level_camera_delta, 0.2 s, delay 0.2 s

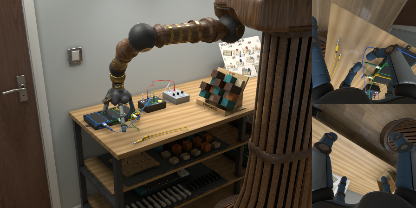R 884 654 2238, 0 100 0, -93 0 -38, 195, tips 0 -110 179, 109 0 179, 0 109 179, -109 0 179. L -197 834 1756, -2 100 6, -97 -1 -24, 25, tips 0 22 163, 146 0 157, 0 -22 163, -146 0 158. Base. Camera 938, 0 39 92, 100 1 0

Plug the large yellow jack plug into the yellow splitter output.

R500500501500500500500t500500500i500500500m500500500r500500500 L540495471497534500500t500500500i500500501m500500500r500500500 B500500500
